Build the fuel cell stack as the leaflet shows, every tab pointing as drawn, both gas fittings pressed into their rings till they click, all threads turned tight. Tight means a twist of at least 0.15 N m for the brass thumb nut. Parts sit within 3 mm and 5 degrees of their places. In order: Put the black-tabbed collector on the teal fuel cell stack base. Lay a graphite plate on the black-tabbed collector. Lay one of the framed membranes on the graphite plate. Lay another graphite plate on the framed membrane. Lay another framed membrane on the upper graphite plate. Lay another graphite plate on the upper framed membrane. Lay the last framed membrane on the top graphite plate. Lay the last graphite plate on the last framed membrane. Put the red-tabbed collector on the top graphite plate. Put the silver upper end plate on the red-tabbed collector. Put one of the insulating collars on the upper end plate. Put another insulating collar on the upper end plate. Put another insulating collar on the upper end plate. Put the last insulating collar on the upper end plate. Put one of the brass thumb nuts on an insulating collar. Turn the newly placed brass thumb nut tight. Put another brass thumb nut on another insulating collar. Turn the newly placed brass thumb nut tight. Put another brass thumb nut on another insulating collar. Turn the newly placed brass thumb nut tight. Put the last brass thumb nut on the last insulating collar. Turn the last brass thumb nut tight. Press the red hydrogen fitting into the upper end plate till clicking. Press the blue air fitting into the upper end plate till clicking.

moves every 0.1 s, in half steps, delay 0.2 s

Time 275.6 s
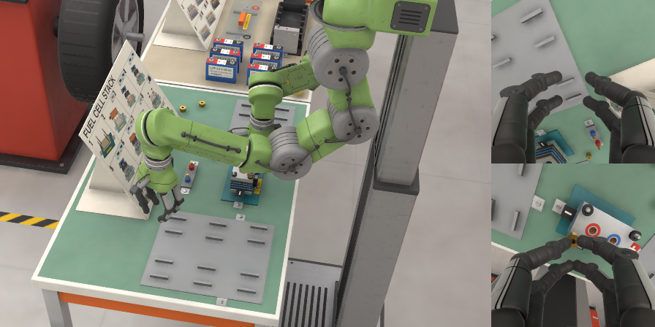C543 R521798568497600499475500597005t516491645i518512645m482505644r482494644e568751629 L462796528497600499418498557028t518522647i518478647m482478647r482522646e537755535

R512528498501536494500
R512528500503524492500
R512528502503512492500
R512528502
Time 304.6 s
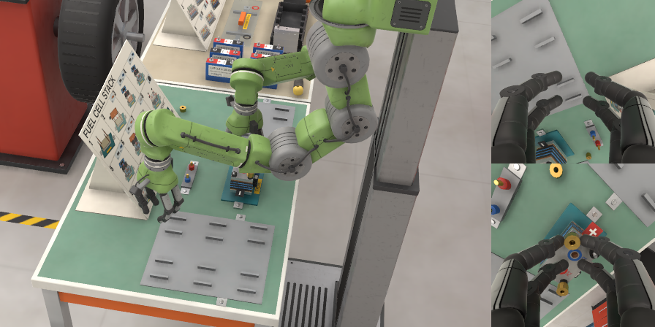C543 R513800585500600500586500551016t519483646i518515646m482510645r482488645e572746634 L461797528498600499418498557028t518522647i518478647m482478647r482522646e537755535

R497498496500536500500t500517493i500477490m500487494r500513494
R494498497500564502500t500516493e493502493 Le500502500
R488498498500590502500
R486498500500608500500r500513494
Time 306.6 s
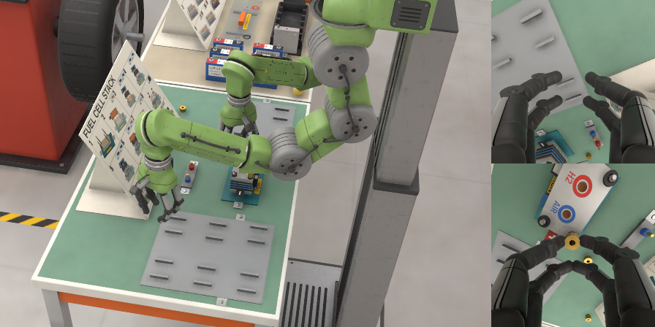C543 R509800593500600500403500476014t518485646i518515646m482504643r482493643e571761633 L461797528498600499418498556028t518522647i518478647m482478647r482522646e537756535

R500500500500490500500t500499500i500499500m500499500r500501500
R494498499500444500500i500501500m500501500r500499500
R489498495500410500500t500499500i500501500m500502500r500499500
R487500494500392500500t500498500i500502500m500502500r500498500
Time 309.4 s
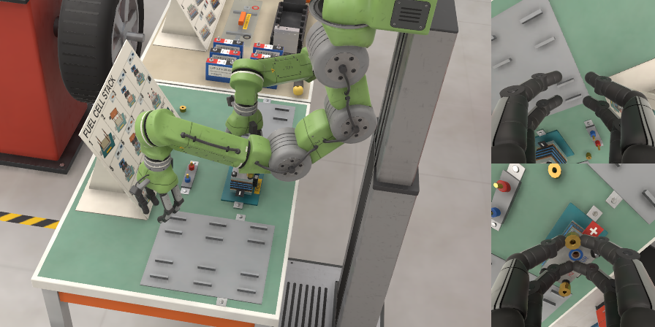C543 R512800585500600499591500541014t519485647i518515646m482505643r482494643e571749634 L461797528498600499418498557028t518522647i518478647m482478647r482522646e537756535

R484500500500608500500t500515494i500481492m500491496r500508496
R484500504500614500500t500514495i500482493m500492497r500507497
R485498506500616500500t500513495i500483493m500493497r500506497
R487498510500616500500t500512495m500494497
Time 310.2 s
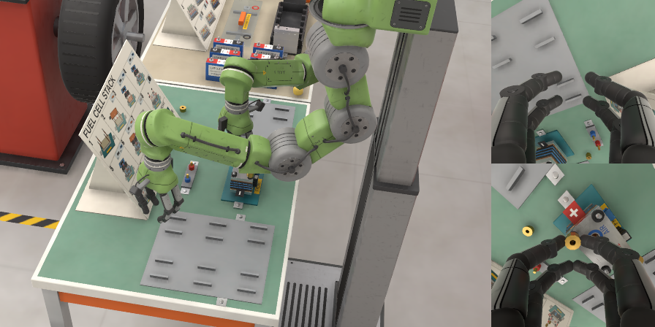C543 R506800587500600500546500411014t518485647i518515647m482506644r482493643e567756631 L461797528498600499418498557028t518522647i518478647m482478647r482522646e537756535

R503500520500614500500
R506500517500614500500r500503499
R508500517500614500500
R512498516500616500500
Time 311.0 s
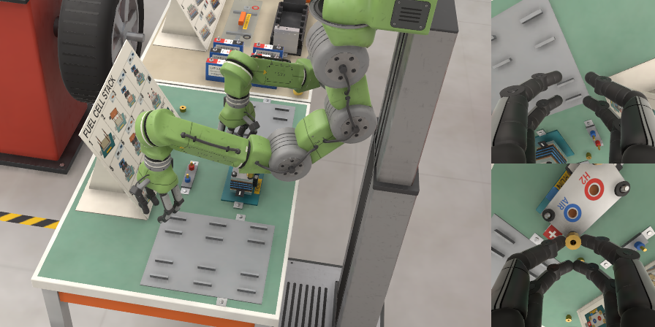C543 R508801593500600501409500459015t518485647i518516647m482506644r482493644e570763633 L461797528497600499418498557028t518522647i518478647m482478647r482522646e537756535

Rt500505498i500493498m500499499r500501499
R500500500500490500500t499500500i500499500m500500499r500501500
R494500499500444500500t500499500i500501500m500501500r500499500
R487500496500410500500t500499500i500502500m500502500r500498500
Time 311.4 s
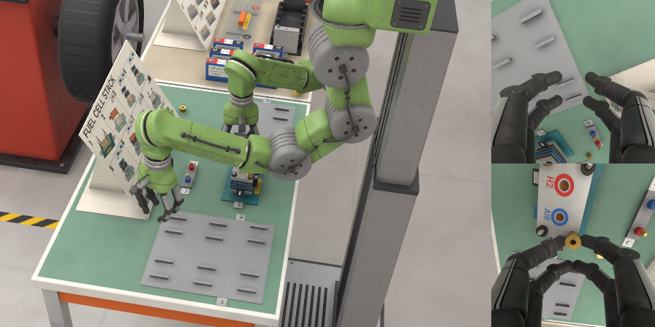C543 R510801594500600500401500489016t518484647i518516647m482506644r482492644e570764633 L461797528497600499418498557028t518522647i518478647m482478647r482522646e537756535

R487500494500390500500t500498499i500502499m500502500r500497500
R486498490500384500500t500497499i500502499m500503500r500497500
R490498487500384500500t500497500i500502500m500503501r500497501
R494498485498386500500t500499500m500507501r500495501
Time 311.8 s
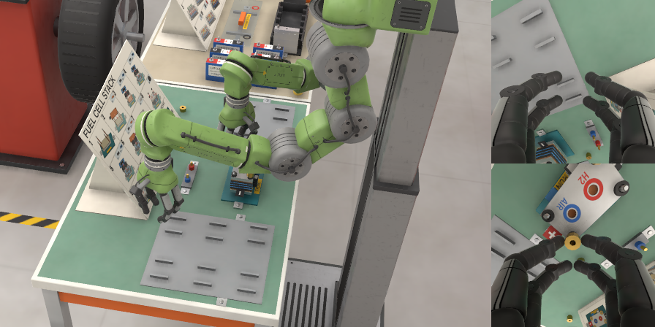C543 R507801592500600501431501427021t518482646i518519646m482509644r482490644e568761632 L461797528498600499418498557028t518522647i518478647m482478647r482522646e537756535

R498498484498386500500m500508502r500494502
R501498482498386500500m500507502r500494502
R506500483500384502500t501500500m500505502r500495502
R508500485500384502500r500497501
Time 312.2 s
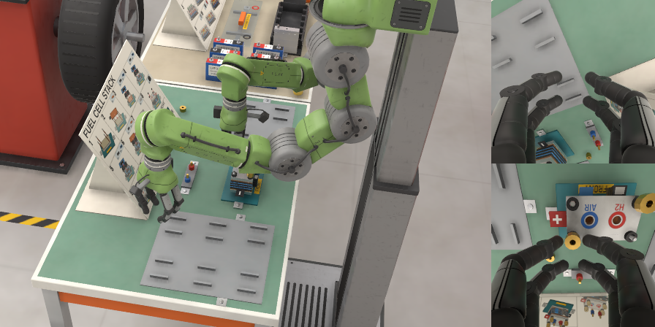C543 R506801589500600500505500400023t518480646i518520647m482516646r482484646e567758631 L461797528498600499418498557028t518522647i518478647m482478647r482522646e537756535

R510498486500386500500
R512498488498386500500r500499500
R517498490498386500500
R519500493500384500500
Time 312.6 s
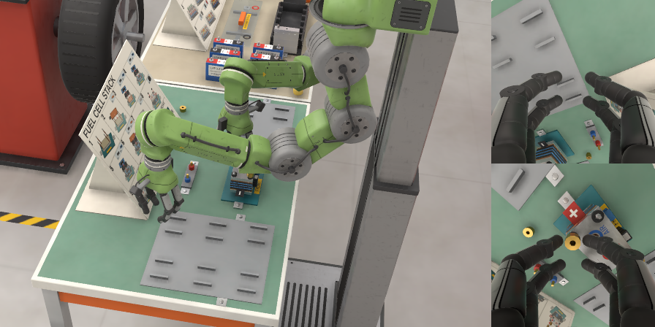C543 R507801586500600500576500435023t519480647i518520647m482519647r482481647e567756631 L461797528498600499418498557028t518522647i518478647m482478647r482522646e537756535

R520500497500384500500
R520498499498384500500
R517498504498398500500t500505500i500495500m500495500r500505500
R513498504500420500500
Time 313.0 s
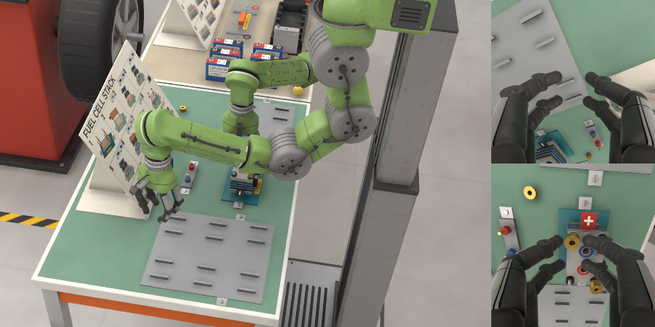C543 R511801585500600500599500512023t519480647i518520647m482519647r482481647e570752632 L461797528498600499418498557028t518522647i518478647m482478647r482522646e537756535

R509500505500448500500t500505500i500495500m500495500r500505500
R506500501500476500500t500503498i500495498m500496498r500504498
Rt500509496i500487495m500488495r500511495
Rt500514493i500479490m500482491r500518491
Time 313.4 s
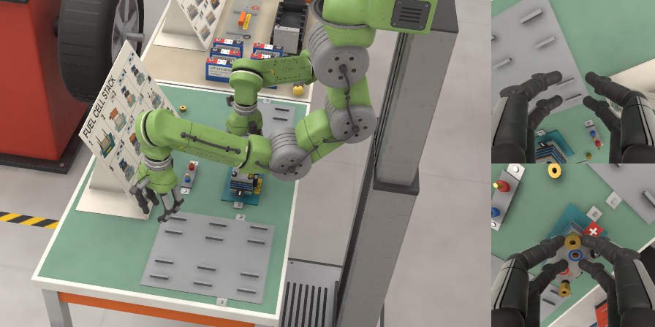C543 R512801585500600500586500551017t519484647i518517647m482513646r482486646e571751633 L461797528498600499418498557028t518522647i518478647m482478647r482522646e537756535

Rt499515494i500478490m500483492r500516492
R502498500500512502500t499508497i500489495m500498499r500502499
R498498498500532502500t500506498i500492497m500501501r500499501
R494498499500558500500
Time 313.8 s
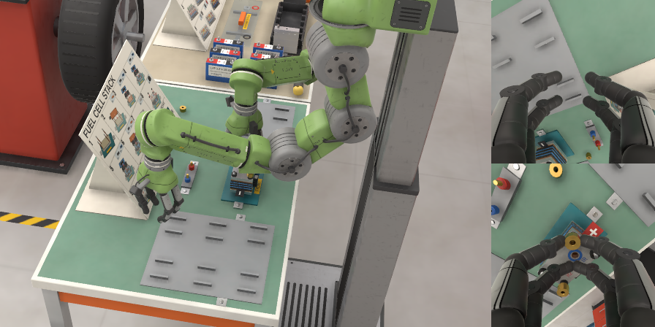C543 R512801585500600500588500548014t518484646i518515646m482505643r482494642e571751634 L461797528498600499418498557028t518522647i518478647m482478647r482522646e537756535

R490498497500584500500t500508497i500489496m500497499r500503499
R488498500500600500500
R486498502500606500500t500510497i500487495m500495498r500505498
R487498506500606500500t500512496i500484494m500493497r500507497
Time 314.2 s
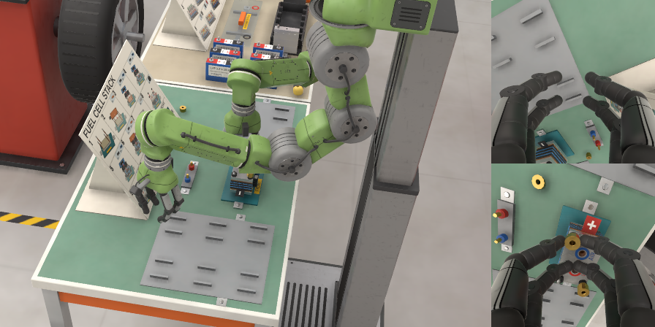C543 R510801585500600500600500497015t518484646i518515646m482506643r482493643e569754632 L461797528497600499418498557028t518522647i518478647m482478647r482522646e537756535

R487498508500606500500t501510496i500487495m500495498r500505498
R489498510502608500500t501508497i500489496m500498499r500502499
R491498511502608500500
R494498515500608500500t500509497i500487496m500496499r500504499
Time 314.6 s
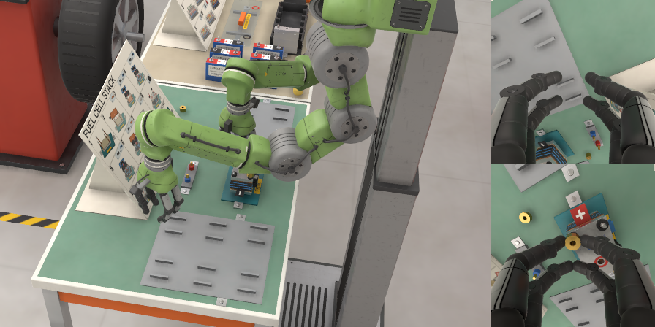C543 R507801586500600500571500430015t518485646i518516646m482506643r482493643e567757631 L461797528497600499418498557028t518522647i518478647m482478647r482522646e537756535

R496500517500606500500t500507497i499491497m500499500r500501500
R498500514500596500500
R500500512502576500500t501506498i499491497
R501498508500538500500t500503499i500495499m500499500r500501500
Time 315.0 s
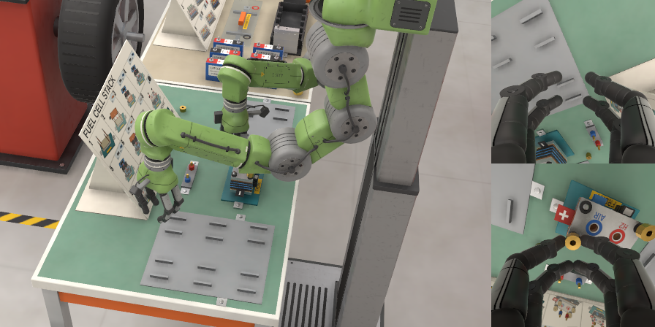C543 R506801589500600500506500400015t518484646i518516647m482507644r482493644e567760631 L461797528497600499418498557028t518522647i518478647m482478647r482522646e537756535

R502498500500490500500t500501500i500500501m500499500r500501500
R503500494500448500500t500499500i500501500m500501500r500499500
R504500487500416500500t500498500i500501499m500502500r500498500
R508500485500400500500t500498500i500502499m500503500r500497500
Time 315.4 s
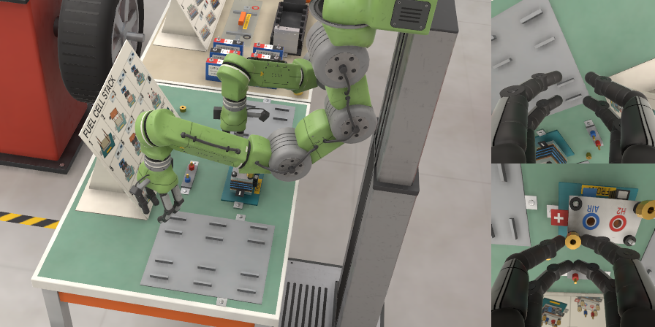C543 R506801589500600500505500400018t518483647i518517648m482507644r482492644e567760630 L461797528498600499418498557028t518522647i518478647m482478647r482522646e537756535

R510498484500394500500t500497500i500502500m500503500r500497500
R512498488500392502500t500499500i500502500m500503500r500497500
R515498490498394500500i500501500m500506501r500495501e509480507 Le500502500
R517500494498394500500m500507502r500494502
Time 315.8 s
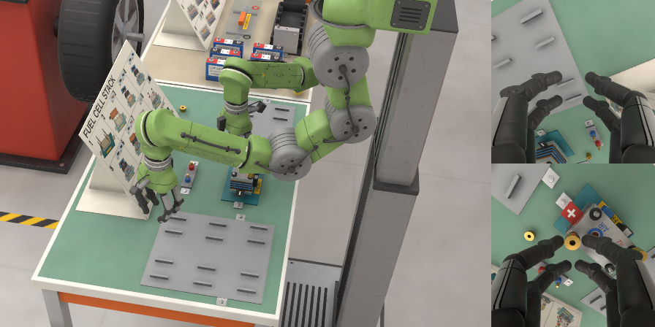C543 R507800586500600501570501429022t518481647i518519647m482510644r482489644e567757630 L461797528498600499418498557028t518522647i518478647m482478647r482522646e537756535

R518500496500394500500m500507502r500494502
R518500498500394500500
R518498500500394500500r500497501
R517498504498404500500t500506500i500495500m500496501r500503501
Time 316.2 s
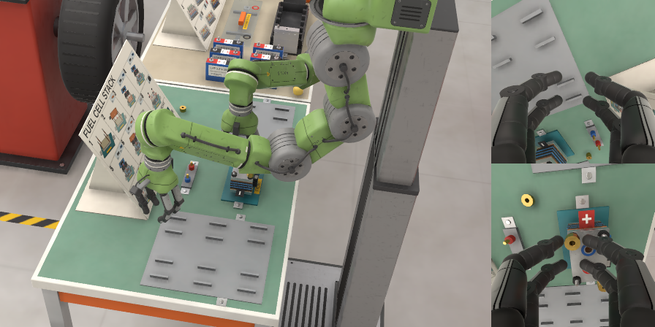C543 R510801585500600500600500496022t518481647i518520647m482518646r482483646e569754632 L461797528498600499418498556028t518522647i518478647m482478647r482522646e537756535

R515500506498424500500
R509500505500452500500t500502500i500495500m500495500r500505500
R506500501500478500500t500505498i500495498m500495498r500505498
Rt500510495i500487494m500489494r500511494
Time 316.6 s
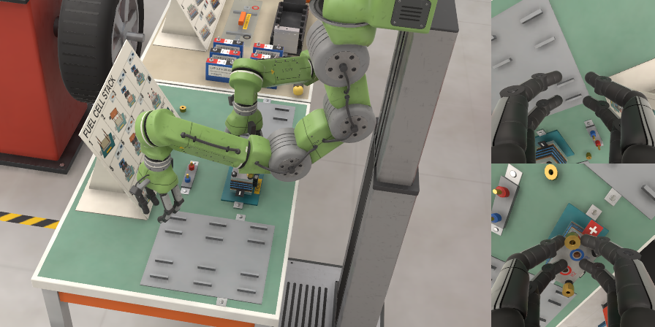C543 R512800585500600500587500549017t518483648i518517647m482514647r482485647e571751634 L461797528498600499418498557028t518522647i518478647m482478647r482522646e537756535

Rt500514494i500483492m500485492r500515493
Ri500484493m500489495r500511495
R500498500500514500500t500515493i500481491m500489495r500511495
R498498498500536500500i500480491
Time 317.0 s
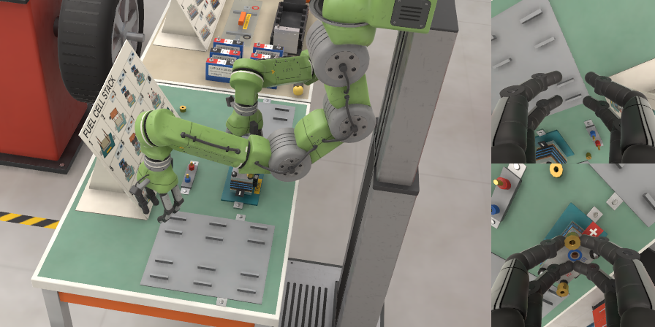C543 R513801585500600500586500551014t518485647i518515646m482506643r482494643e571751634 L461797528498600499418498557028t518522647i518478647m482478647r482522646e537756535

R492498497502566500500
R488498498502596500500t500515493
R484498500500614500500
R484498504500620500500
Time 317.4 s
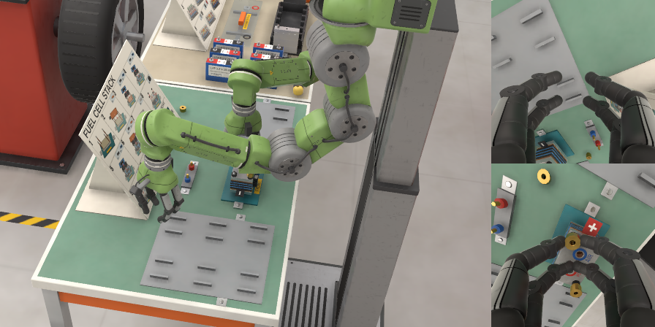C543 R511801585500600500599500510014t518485646i518515646m482506643r482494642e569753632 L461797528497600499418498557028t518522647i518478647m482478647r482522646e537756535

R485498508500622500500t501515493i500479490m500488494r500511494
R488498512502622500500
R490498514502622500500
R492498517502622500500
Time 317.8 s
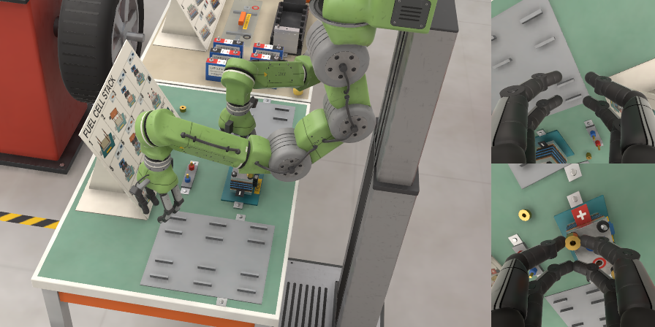C543 R507801586500600500566500425014t517485646i518515646m482505643r482494642e567757631 L461797528497600499418498557028t518522647i518478647m482478647r482522646e537756535

R495498519500622502500
R499498520500622502500
R500498518500610500500
R502498514500586500500
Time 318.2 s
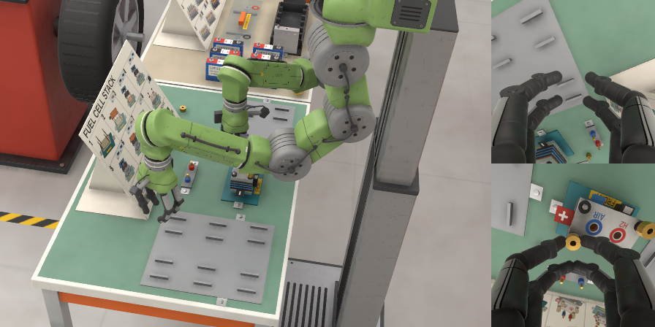C543 R506801589500600500497500400014t518485646i518515646m482505643r482494642e567760631 L461797528497600499418498557028t518522647i518478647m482478647r482522646e537756535

Rt500508498i500489496m500494498r500506498
R502500500500492500500t500501500i500500501m500499500r500501500
R501496492500444500500t500499500i500501500m500501500r500499500
R502492486500410500500t500499499i500501499m500501499r500499499
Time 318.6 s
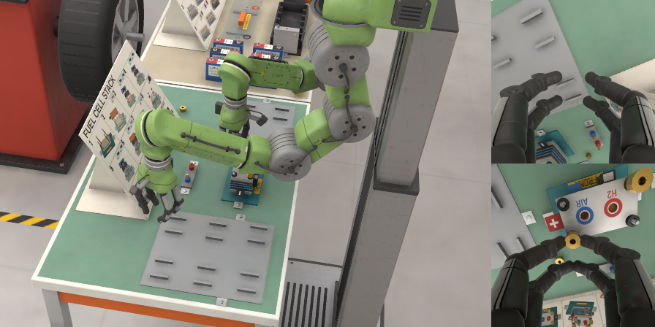C543 R506801591500600500464500407015t518484647i518516646m482506643r482494643e567762631 L461797528498600499418498557028t518522647i518478647m482478647r482522646e537756535

R504488483500392500500t500498499i500502499m500502499r500498499
R506486483500386500500m500502500r500498500
R508486485500386500500
R512486486500386500500m500506502r500494502
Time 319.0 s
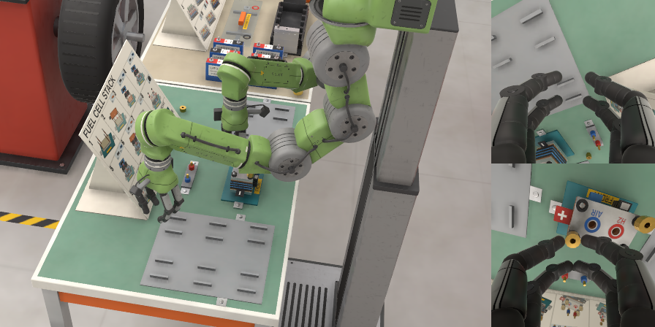C543 R506799588500600500533500406020t518482646i518518646m482508643r482492642e566758630 L461797528498600499418498557028t518522647i518478647m482478647r482522646e537756535

R515490490500386500500t501503501i500496501m500504504r500497504
R517494492500386500500
R520498495500386500500t501504501i500496500m500500502r500500502
R520498497498386500500t500501500m500499500r500501500
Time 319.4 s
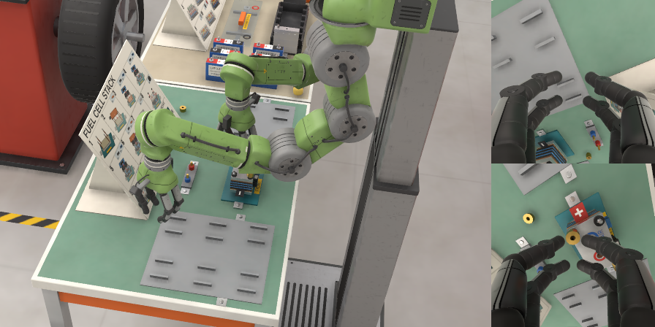C543 R508797585500600501591500459016t518484647i518517647m482513646r482487646e567754630 L461797528498600499418498557028t518522647i518478647m482478647r482522646e537756535

R520498501498386500500t500507497i500490496m500490496r500509496
R519498505498386500500t500502499i500498499m500498499r500502499
R517500508500398500500t500506498i500493497m500493497r500507497
R513500508500420500500t500508498i500490496m500490496r500510496
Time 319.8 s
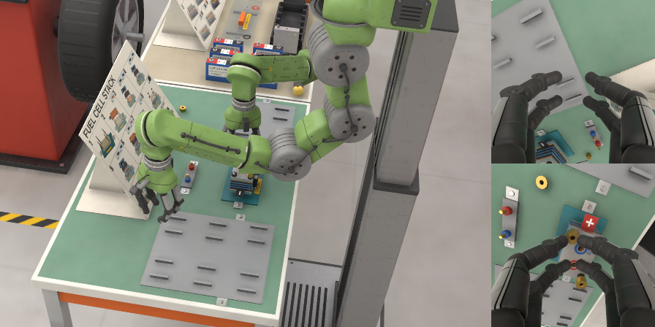C543 R512797585500600500589500546005t519489645i518510645m482508645r482492645e570751633 L461797528498600499418498557028t518522647i518478647m482478647r482522646e537756535

R509500505500448500500t500508497i500488495m500488495r500512495
R505500503500476502500t500495503i500506504m500506503r500494503
Ri500507504
Rt500495502m500506502
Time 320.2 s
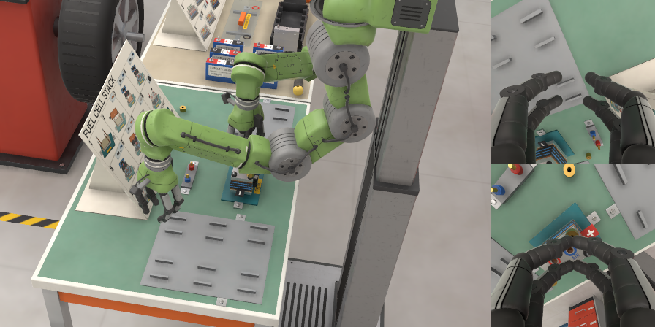C543 R513797586500600500570500571000t519492645i518506644m482507645r482493644e572749634 L461797528498600499418498557028t518522647i518478647m482478647r482522646e537756535

hold
R502500500
R502506500498500498500
R502510500
R502514502
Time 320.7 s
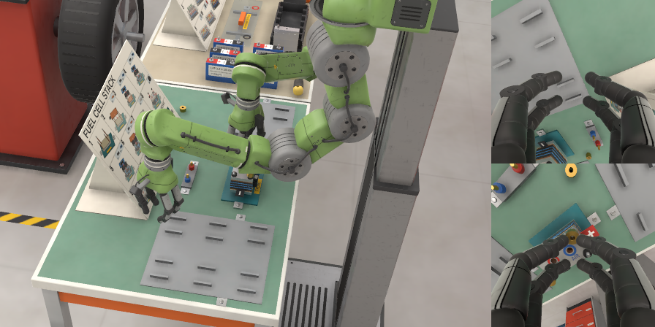C543 R513797586500600500570500571008t519487647i518512647m482512647r482488647e572749634 L461797528498600499418498557028t518522647i518478647m482478647r482522646e537756535

R502516502
R502522502
R502524500t500501499m500498499r500502499
Rt500507497i500492498m500490496r500510496
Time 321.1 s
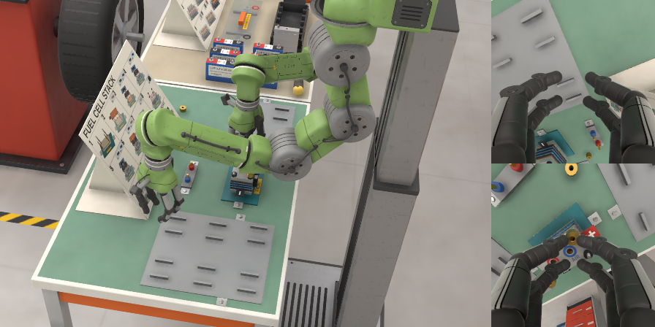C543 R514798586499600500570501571009t519488646i518513645m482512647r482488647e572750634 L462796528497600499418498557028t518522647i518478647m482478647r482522646e537756535

R502522502t500513494i500483493m500481491r500519491
Rt500517492i500475489m500477487r500523487
Rm500481489r500520489
Rm500481490
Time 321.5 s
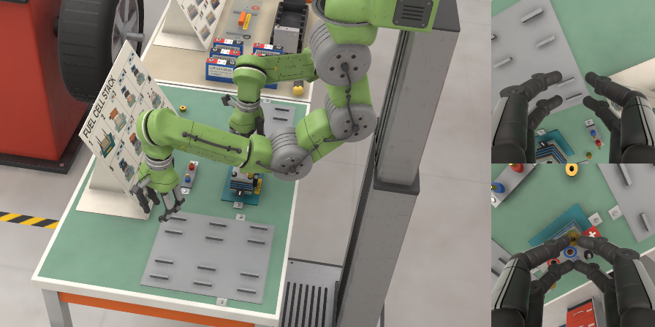C543 R514798586499600500570501571005t519491644i518513644m482506644r482495644e572750634 L462796528497600499418498557028t518522647i518478647m482478647r482522646e537756535

R500522502499508496500r500519490
R500522500499522496500
R498520498497532496500
R498520498497538496500
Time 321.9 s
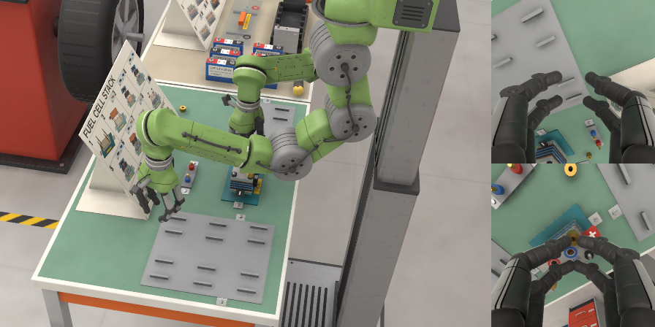C543 R513798586499600500575501566005t518491644i518512644m482505644r482495644e572750634 L462796528497600499418498557028t518522647i518478647m482478647r482522646e537756535

R498522498497538496500
R496522499499538496500
R496522499499538496500
R496522499498540498500
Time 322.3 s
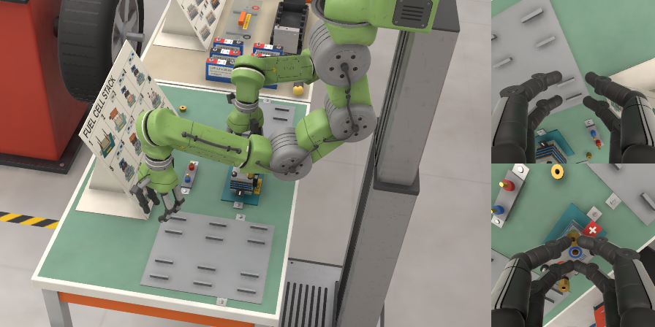C543 R512798585499600500590501544005t518491644i518512644m482505644r482495644e571751633 L462796528497600499418498557028t518522647i518478647m482478647r482522646e537756535

R496522499498540498500
R496522501497538496500
R496522501497538496500
R496522501498538498500
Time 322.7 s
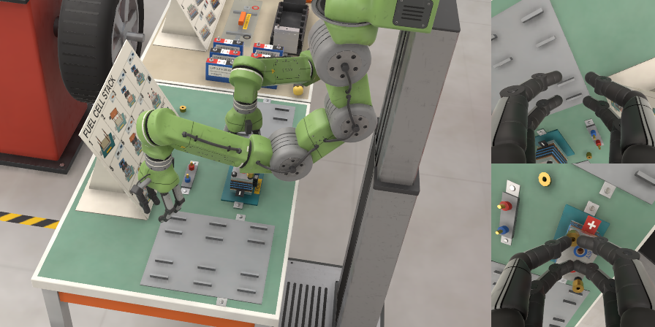C543 R511798585499600500598501519005t518491644i518512644m482505644r482495644e569753632 L462796528497600499418498557028t518522647i518478647m482478647r482522646e537756535

R496522501498540498500
R496522501498540498500
R496522501498540498500
R496522503498538498500
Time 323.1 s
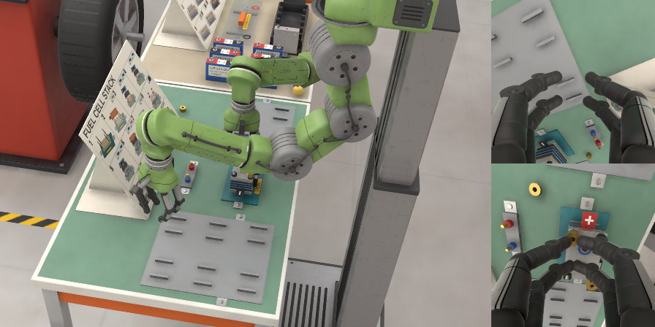C543 R510798584499600500600501492005t518491644i518512644m482505644r482495644e568754631 L462796528497600499418498557028t518522647i518478647m482478647r482522646e537756535

R496522503498538498500
R496522503498538498500
R496522503498532498500
hold
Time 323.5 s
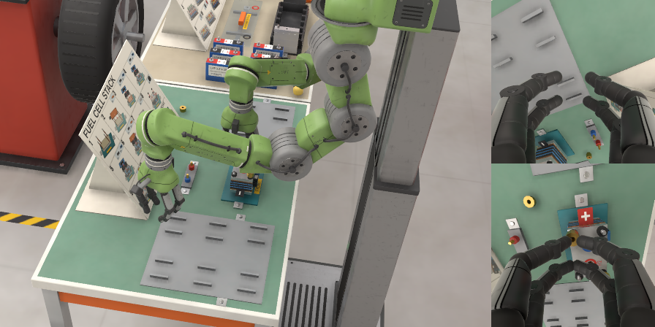C543 R509798585499600500594501466005t518491644i518512644m482505644r482495644e568755631 L462796528497600499418498557028t518522647i518478647m482478647r482522646e537756535

hold
hold
R500522502498516500500
R499524504498530500500
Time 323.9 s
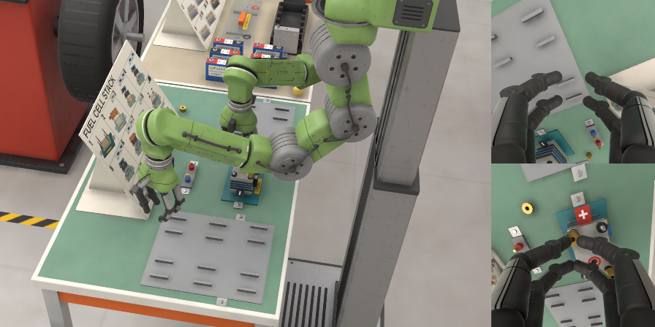C543 R508798585499600500591501459005t518491644i518512644m482505644r482495644e567755630 L462796528497600499418498557028t518522647i518478647m482478647r482522646e537756535

R497524505498538498500
R497524505500538498500
R497524505500540498500
R497524506498536500500
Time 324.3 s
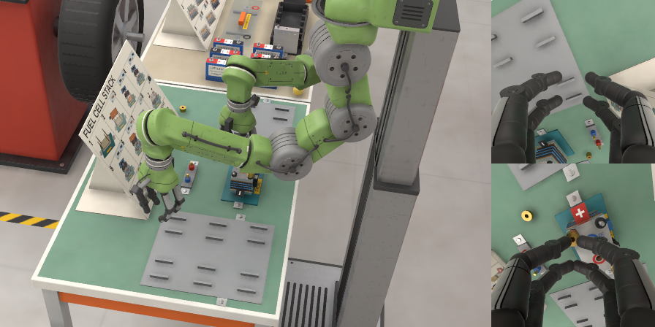C543 R507798585499600501578501438005t518491644i518512644m482505644r482495644e567756630 L462796528497600499418498557028t518522647i518478647m482478647r482522646e537756535

R499524504498524500500
hold
hold
R501524504498516500500
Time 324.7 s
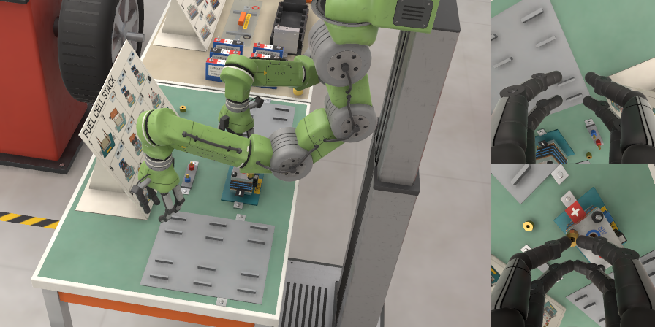C543 R507798586500600501569501428005t517490645i518512644m482505644r482495644e566756630 L462796528497600499418498557028t518522647i518478647m482478647r482522646e537756535

R499524506498532500500
R497524508498540500500
R499524508500538500500
R499524508500538500500
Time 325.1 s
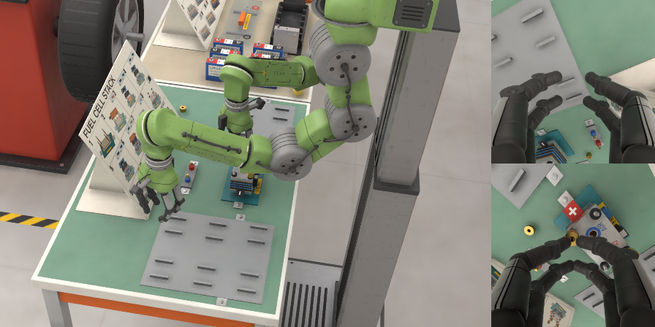C543 R506798586500600500554500416005t517490645i518512644m482505644r482495644e566757630 L462796528497600499418498557028t518522647i518478647m482478647r482522646e537756535

R501524510500538500500
R503524508500526500500
hold
hold
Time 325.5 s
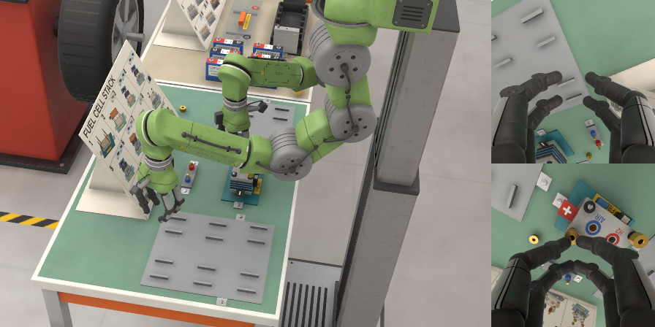C543 R505798587500600501536501407005t516490645i518511644m482505644r482495644e566758629 L462796528497600499418498557028t518522647i518478647m482478647r482522646e537756535

R507520505t501515493i500478490m500482490r500518490
R505512505t501511496i500483494m500488494r500512494
R505504505t501502500i500494500m500499500r500500499
R505496505t502496501i500502502m500508502r500492502
R505492505498502502500t501495501i500504502m500508502r500491502
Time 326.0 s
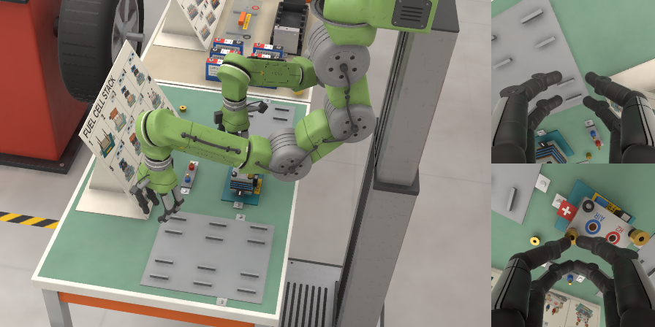C543 R505798587500600501536501407004t516490645i518511645m482506644r482493644e566758630 L461797527498600499417498556028t518522647i518478647m482478647r482522646e537756535

R505490503498502502500t502495502m500507502r500493502
R504492501t501498501
hold
hold
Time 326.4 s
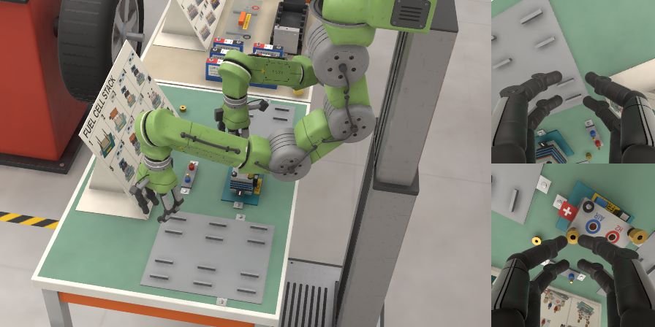C543 R506797588499600500535500406013t518485647i518514646m482514646r482486646e566757630 L461796528497600499418498557028t518522647i518478647m482478647r482522646e537756535

hold
hold
R499490508500506500500t500497500i500503500m500503500r500497500 L506498513500496498500
R493482523500514498500t500492500i500507500m500508500r500492500 L515498532501490496500
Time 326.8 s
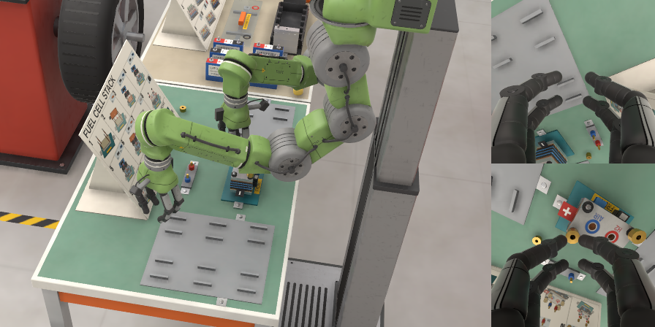C543 R506797587499600500535500406013t518486647i518515647m482514646r482486646e566757630 L461797528498600499418498557028t518522647i518478647m482478647r482522646e537756535

R479486553500534498500t500493500 L524498559501480496500
R465496584500554500500 L534498582502472498500
R454502607500568500500i500502500 L540496599500468500500
R450502618502576500500 L543496607500466500500e530496514
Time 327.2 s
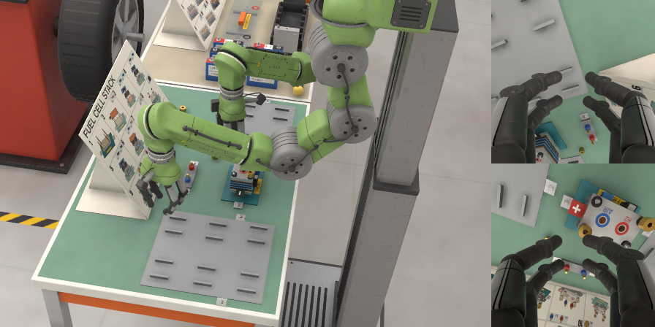C543 R500794600500600499507499400027t518478647i518521647m482522646r482478646e566756631 L466796541500600500410500543028t518522647i518478647m482478647r482522646e539756537

R448504622502578500500 L543496609502464500500e526490513
R446508623502580500500 L544496611502464500500e518490512
R446512621502580502500 L543496609502464500500e510498513
R446510621502580502500 L543496609502464500500e502496516
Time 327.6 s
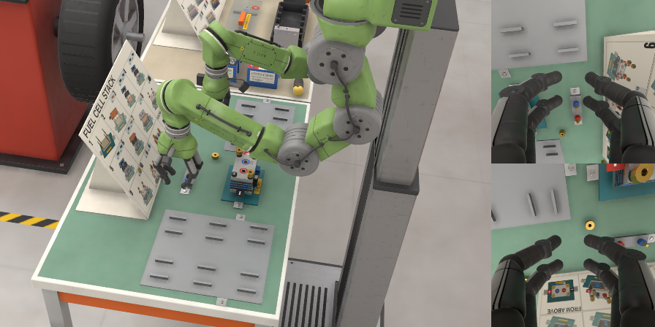C543 R491795621501600499460499408028t518478647i518522647m482522647r482478646e563757633 L474795560499600499403500522028t518522647i518478647m482478647r482522646e545755540

R448510620502580502500e454488518 L543496609502462498500e497500519
R448510620502580500500e449482525 L543494609502462500500e491496523
R448514620502578502500e442490532 L541494609502464500500e488492528
R449524616502576502500e465502521 L543500609502464500500e486496532
